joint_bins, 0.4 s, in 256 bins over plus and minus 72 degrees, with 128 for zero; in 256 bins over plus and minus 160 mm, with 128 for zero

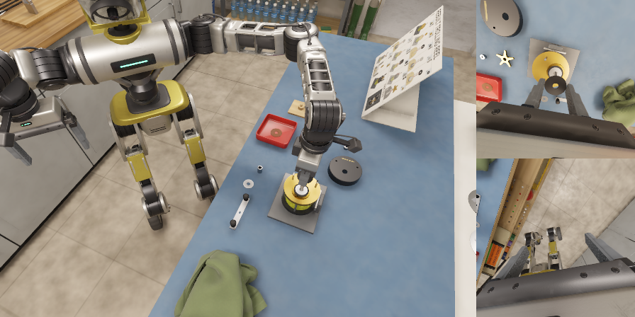R joints 139 52 -109 115 -56 97 -121, 344 -211 309, 0 0 -100, 0 -100 0, 110. L joints 102 48 -100 73 98 -92 69, 530 329 172, 0 0 -100, 70 -71 0, 41. Torso joints 373. Base. Camera 862 25 793, -57 21 -79, 36 93 -2

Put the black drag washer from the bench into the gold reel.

128 128 128 128 128 128 128 255 125 128 128 129 127 131 128 86 128 128 128 128
